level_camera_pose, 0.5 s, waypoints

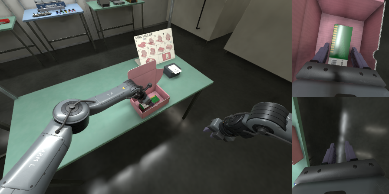R 333 568 208, -4 97 23, 74 19 -65, 30. L 28 672 485, 41 86 29, 57 1 -82, 67. Base. Head 8 52. Camera 711, 0 79 61, 100 0 0
R583642302496597523574519435030 L507668371541586529557501418067 B500500500 E500500

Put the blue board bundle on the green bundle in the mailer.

R583642302496597523574518435030 L506658371541587529557500418069
